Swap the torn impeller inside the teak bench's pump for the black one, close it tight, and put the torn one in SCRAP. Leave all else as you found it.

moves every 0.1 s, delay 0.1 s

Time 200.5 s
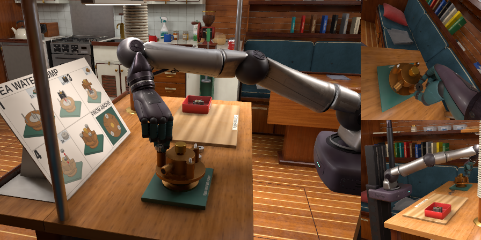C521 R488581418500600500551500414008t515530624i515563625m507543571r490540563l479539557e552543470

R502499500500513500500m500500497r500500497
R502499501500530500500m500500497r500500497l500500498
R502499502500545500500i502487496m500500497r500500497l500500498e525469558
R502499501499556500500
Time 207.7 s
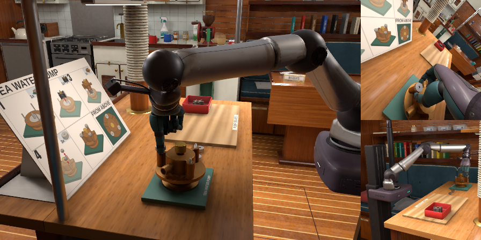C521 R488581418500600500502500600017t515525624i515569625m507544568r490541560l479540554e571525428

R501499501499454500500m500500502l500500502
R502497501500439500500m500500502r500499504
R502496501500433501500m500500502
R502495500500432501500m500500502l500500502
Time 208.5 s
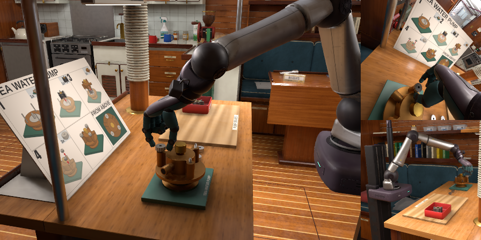C521 R488580418501600500404501526017t515525624i515570625m506544573r490540566l478540559e591499453

R501499501499442500500
R501498501499442501500t500499500
R500498501499442501500
R500497501498440501500e460541568
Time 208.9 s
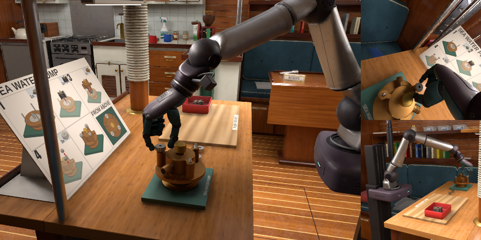C521 R488580418501600502409502459018t515524624i515570625m506544574r490540566l479540559e585502473

R499497501498437500500
R500497502498434500500
R500498502498432500500
R501500502498433499500
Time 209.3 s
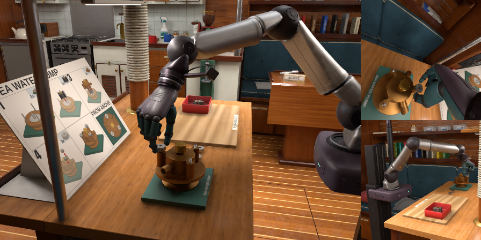C521 R488579418499600502471501404018t515524624i515570625m506544574r490540566l479540559e569521489

R501502501499437499500
R501504501499442499500
R502503501500453499500t500512500i501489500
R502503501500470499500
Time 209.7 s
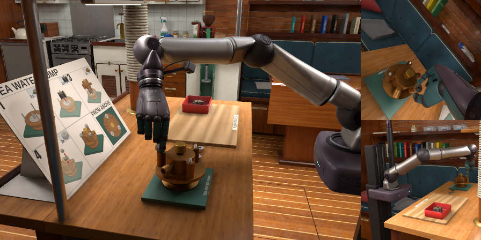C521 R487580418499600500539500408014t515526624i515568625m506544574r490540566l479540559e555539476

R503501501501485499500t500506500i500493500
Rt501507497i501494497m500500499r500500499
Rt502517493i503484493m500500497r500500497l500500498
Rt503527489i504476489
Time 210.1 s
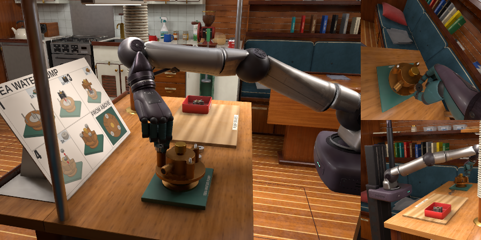C521 R488581418499600500550500414009t515529625i516563625m506544573r490540566l479540559e552542470

Rm500500497r500500497l500500497
R502499501t503527490i505476491m500500497r500500497
R502499501500510500500m500500497r500500497l501501498
R502499501500527500500i501476490m500500497r500500497l501501498
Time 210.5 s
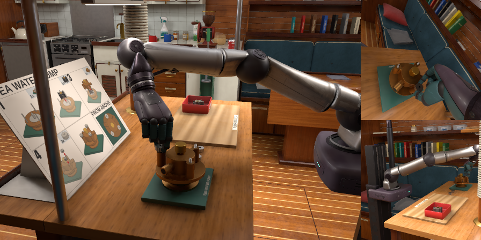C521 R487581418500600500550500414006t512531624i525560625m506544569r491540562l479540556e553542470

R503499502499543500500t511527490m500500497r500500497l500501498e525468556
R503498502499552500500t516525490i491481490m500500497l500500498
R503498500499556500500t518524490i492479489m500500497r499501498l500500498
R501499500499558501500t519525490i497477489l500500498
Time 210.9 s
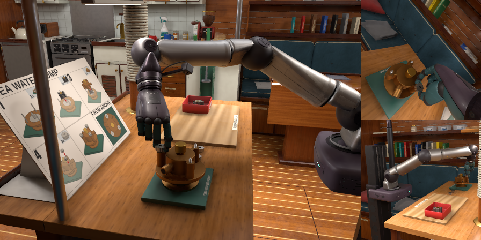C521 R488581418500600501505501400007t509531623i518562625m507544565r491540559l479541553e563529487

R501499501499556501500t511528489i504478491m500501498r500501498l500501498
R503499501499550501500
R503499501499544501500t502527490i504477491r500501499l500501499
R503499500499538500500
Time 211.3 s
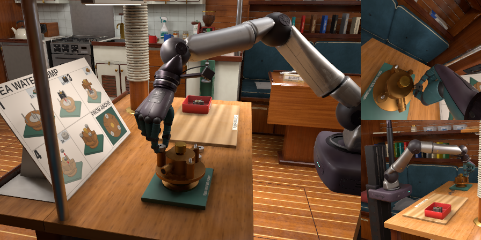C521 R487581418500600501444501417008t521532624i516563625m507545563r490541557l478542551e577512486

R503499499499534500500t501525490i505475490r499502500
R502499499500532500500
R503499498500531501500
R503499497500531501500t507525490i493473487r500501499
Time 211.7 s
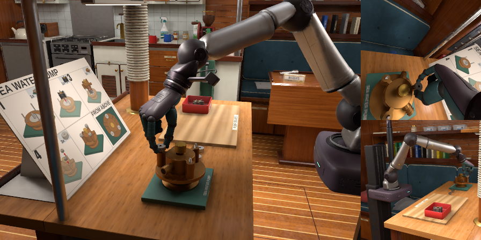C521 R487581419501600500415500447005t513533623i529561625m507545563r490543556l478542551e585503474

R503499497500531501500t512525490i491474487
R502499498500531500500t516525489i494474487
R501499500500531500500i500475489
R502498500500531500500t510527489i503476490e507497468
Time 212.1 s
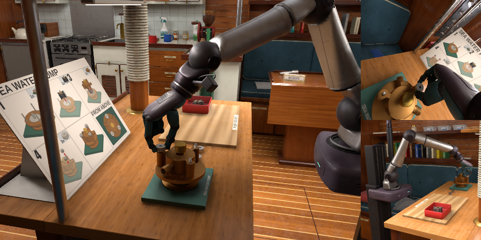C521 R488581418500600500402500480008t518531624i515563625m507545563r490543556l478542551e590499461

R502498499500531500500t503525490i504477491
R502498498500532500500
R501498498501532501500t501525490i503475489
R501498499501532501500
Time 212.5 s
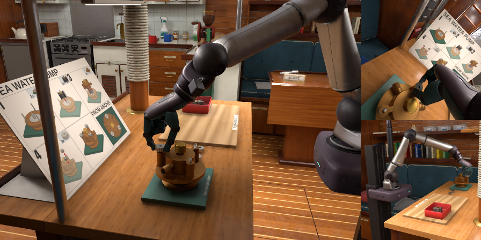C521 R488581418500600499402501517007t521532624i515563625m507545563r490543556l478542551e591499452

R501498499501531500500
R501498498500531500500
R501498499500531500500
R501498499500532500500i499474489
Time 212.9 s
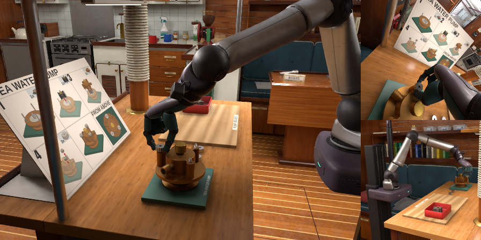C521 R488581418500600500414500552008t517531624i521563625m507545563r490543556l478542551e589503443

R501498500500532500500
R501498500500532500500
R501498500501531500500t510526489i498474488
R501498500501531500500
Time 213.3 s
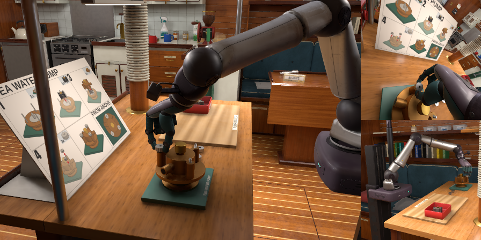C521 R488581418500600499439501579007t513532624i522563625m507545563r490543556l478542551e584508436

R501498500501528500500t512526489i498474488
R501498501500523500500
R501498501500516500500t514526489
R502499501500495500500t515527489i500475489
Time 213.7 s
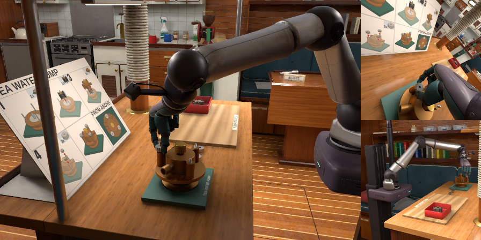C521 R488581418500600500468500595008t513531624i519563625m507545563r490543556l478542551e579515431

hold
hold
Ri496473487
hold
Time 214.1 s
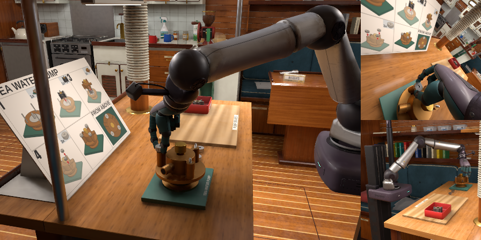C521 R489581418500600500460500591008t517531624i525562625m507545563r490543556l478542551e581513432

R499499499500502500500
R501499500500509500500t513528488i500475489
R502499501500500500500
R503499501500497500500t509526489i502476490
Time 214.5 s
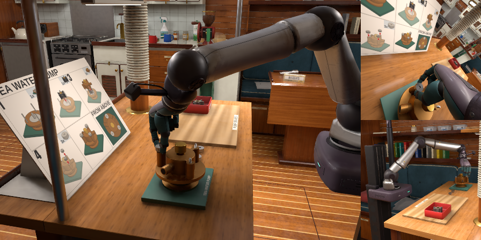C521 R487581418499600500463500593004t525535623i517562625m507545563r490543556l478542551e579514432

Rt490515494i504477490
Rt489503500
Ri499480491
R503499500500500500500t492502500i504479491
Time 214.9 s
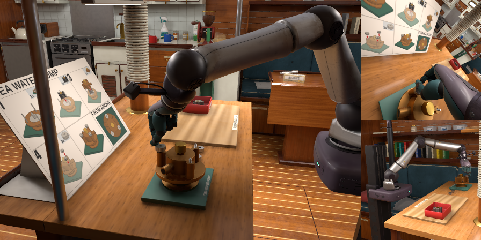C521 R486581419499600501460499592000t526555615i516556623m507545563r490543556l478542551e580513432

Rt492502500i504478490
R503499500t492504499
Ri504478490
hold
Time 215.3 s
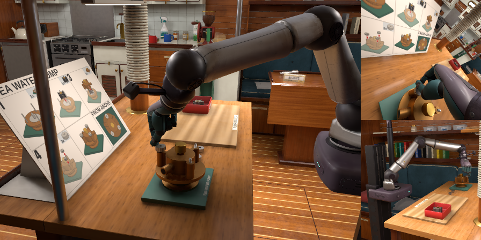C521 R487581419499600501460499592000t526555616i517555624m507545563r490543556l478542551e580513432

R501499500500500500500t492505498
Rt493506498i505477489
R502499500t493506497i504478489
hold
